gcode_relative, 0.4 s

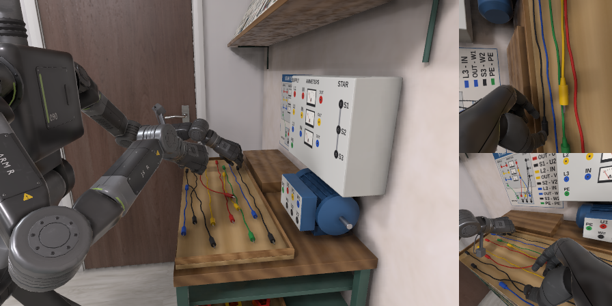R 384 59 153, -19 72 -67, 97 25 0, 14, tips 15 27 125, 15 67 125, 6 44 75, -10 40 66, -21 39 60. L 564 372 40, 39 56 -73, -76 64 9, 12, tips 15 -28 125, 15 -66 126, 6 -44 75, -10 -40 66, -22 -39 59. Base. Camera 415 -754 418, 11 96 -28, 99 -11 -1

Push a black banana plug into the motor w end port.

T1 G91 G1 X0.2 Y-0.3 Z-0.1 A0.0 B0.0 C0.0 S13.5
T2 G91 G1 X3.1 Y4.1 Z12.5 A-2.6 B-3.6 C16.7 S12.1
